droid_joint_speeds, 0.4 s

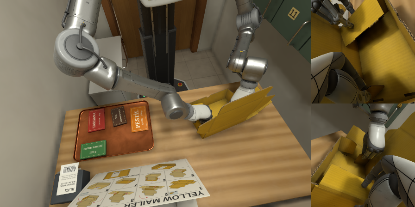R joints 65 40 -107 95 58 -5 8, 561 -24 86, 2 15 -99, 18 97 15, 24, tips 14 24 135, 16 81 136, 7 47 81, -11 44 71. L joints 17 28 -40 102 25 -64 -25, 574 180 59, 21 32 -92, -43 88 20, 0, tips 17 -42 133, 18 -55 135, 7 -48 68, -11 -47 60. Torso joints 866. Base. Camera 807 -281 751, -52 11 -85, 32 94 -7

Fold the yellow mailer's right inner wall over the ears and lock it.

[0.02, -0.10, 0.06, 0.02, -0.07, -0.45, 0.16, 0.92, 0.003, 0.025, -0.006, 0.006, -0.027, -0.007, 0.000, 0.000, -0.005, 0.000, 0.000, -0.005, 0.00, 0.00, 0.00, 0.00, 0.00, 0.00, 0.00, 1.00, 0.000, 0.000, 0.000, 0.000, 0.000, 0.000, 0.000, 0.000, 0.000, 0.000, 0.000, 0.000, 0.000, 0.000, 0.000, 0.000]
